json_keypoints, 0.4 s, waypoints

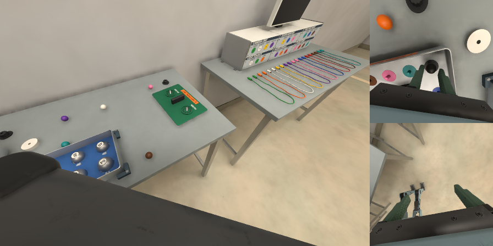R 410 -402 1150, 0 0 -100, 0 -100 0, 110. L 174 783 862, 0 0 -100, 24 -97 0, 35. Base. Camera 194 19 1288, 61 15 -78, 25 -97 0
{"right": {"points": [409.5, -402.2, 1270.3, 409.6, -337.2, 1150.3, 409.5, -467.2, 1150.3]}, "left": {"points": [174.0, 783.7, 982.3, 180.6, 756.7, 862.4, 167.6, 810.0, 862.3]}, "base": [0.0, 0.0, 0.000]}

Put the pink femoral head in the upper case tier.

{"right": {"points": [409.5, -402.3, 1270.3, 409.5, -337.3, 1150.3, 409.5, -467.3, 1150.3]}, "left": {"points": [173.9, 783.7, 1017.9, 180.5, 756.7, 898.0, 167.5, 810.0, 897.9]}, "base": [0.1, 0.0, 0.000]}
